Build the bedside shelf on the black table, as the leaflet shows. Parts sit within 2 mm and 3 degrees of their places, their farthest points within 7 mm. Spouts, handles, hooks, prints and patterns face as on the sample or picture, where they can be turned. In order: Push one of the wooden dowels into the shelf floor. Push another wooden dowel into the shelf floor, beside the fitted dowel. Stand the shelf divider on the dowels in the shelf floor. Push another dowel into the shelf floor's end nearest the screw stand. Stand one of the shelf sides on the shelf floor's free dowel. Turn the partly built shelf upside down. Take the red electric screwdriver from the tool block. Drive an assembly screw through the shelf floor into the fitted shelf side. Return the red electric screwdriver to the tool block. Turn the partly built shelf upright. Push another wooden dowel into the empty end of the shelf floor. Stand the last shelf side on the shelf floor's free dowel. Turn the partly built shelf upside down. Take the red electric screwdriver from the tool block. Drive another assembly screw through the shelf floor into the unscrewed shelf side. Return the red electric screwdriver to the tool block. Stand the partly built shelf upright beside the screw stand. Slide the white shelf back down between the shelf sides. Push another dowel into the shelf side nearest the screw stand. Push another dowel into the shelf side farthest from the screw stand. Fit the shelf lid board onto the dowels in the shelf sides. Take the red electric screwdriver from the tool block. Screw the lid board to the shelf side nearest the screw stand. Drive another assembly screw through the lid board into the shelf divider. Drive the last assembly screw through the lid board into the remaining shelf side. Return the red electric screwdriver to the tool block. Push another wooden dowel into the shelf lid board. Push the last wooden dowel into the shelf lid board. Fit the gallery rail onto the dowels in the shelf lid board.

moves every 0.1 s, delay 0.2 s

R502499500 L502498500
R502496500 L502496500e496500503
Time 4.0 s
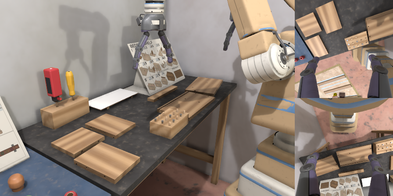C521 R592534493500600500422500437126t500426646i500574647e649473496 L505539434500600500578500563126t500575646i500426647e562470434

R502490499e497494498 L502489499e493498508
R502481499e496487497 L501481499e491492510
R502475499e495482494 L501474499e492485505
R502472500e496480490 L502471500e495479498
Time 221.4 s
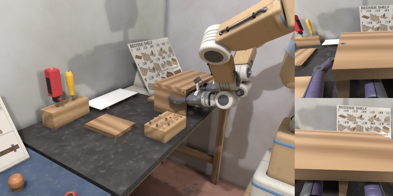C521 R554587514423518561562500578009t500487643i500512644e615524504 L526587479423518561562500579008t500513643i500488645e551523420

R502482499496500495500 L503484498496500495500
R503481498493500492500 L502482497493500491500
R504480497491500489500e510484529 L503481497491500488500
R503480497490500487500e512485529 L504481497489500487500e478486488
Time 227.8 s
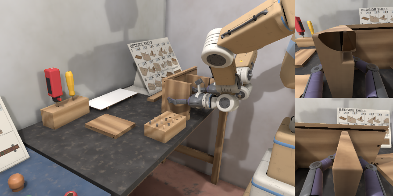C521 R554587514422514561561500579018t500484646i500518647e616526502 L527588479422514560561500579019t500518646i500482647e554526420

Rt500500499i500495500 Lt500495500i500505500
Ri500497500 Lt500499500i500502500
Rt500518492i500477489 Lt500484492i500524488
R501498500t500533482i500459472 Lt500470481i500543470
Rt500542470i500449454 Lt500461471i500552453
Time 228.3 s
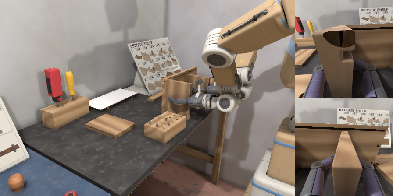C521 R554587514422514561561500579014t500484646i500514647e616526502 L527587479422514560561500579013t500514647i500485647e554526420

Rt500540471 L501497498t500462472i500551455
hold
Rt500539472 Li500551456
Lt500463473
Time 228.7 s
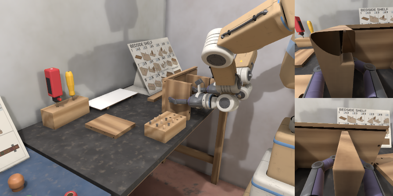C521 R554587514422514561561500579009t500487645i500512646e616526502 L527587479422515561561500579008t500512645i500487646e554526420

R502497500
R502495500 L500495499
R502492500500500499500 L500492499500500500500
R501488500499500498500 L500488498499500499500
R501485500497500496500 L500486497496500496500
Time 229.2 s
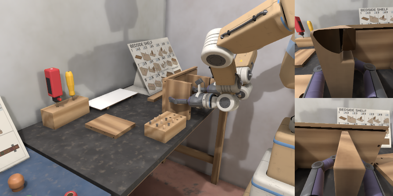C521 R554586514422515561561500579009t500488645i500512646e616525503 L527587479422515561561500579008t500512645i500487646e553526420

R502483500495500493500 L501484497494500493500
R502484500492500490500e504480525 L501484497492500490500e475482490
R502484499490500488500 L501485497490500487500e473481487
R502485499489500486500 L500486498489500485500e475480485
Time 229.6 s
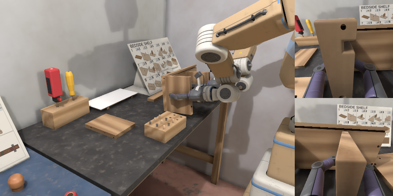C521 R555582514424528559562500579009t500487645i500512646e617520511 L528582478424527559561500579008t500512645i500487646e545521417

R502486499489500485500 L501488498489500485500e481482489
R502488499489500485500 L501489497488500485500
R503490499488500485500 L502491497488500485500
R503492499488500485500 L501493498488500485500
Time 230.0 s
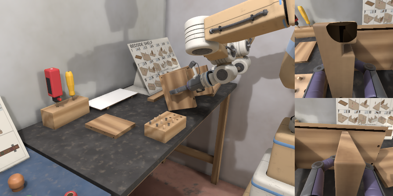C521 R555579513433553552562500579009t500487645i500512646e618511519 L528579478433553552561500579008t500512645i500487646e537515412

R502494500488500485500 L501496498488500485500
R501497500488500485500 L500498497488500485500e493476499
R501499499488500485500 L500500497488500485500
R502500499488500485500 L500501498488500484500e497481501
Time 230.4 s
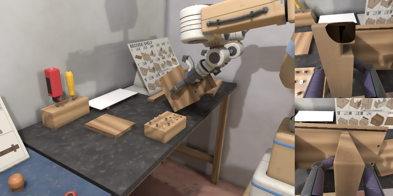C521 R556579513447574541562500579009t500487645i500512646e620502523 L529579477447574541561500579008t500512645i500487646e534507411

R502502500488499485500 L501504498488500484500
R501504500488499484500 L500506499488500484500
R501507500488500484500 L500508498488500484500
R501508500489500486500 L499509498489500486500
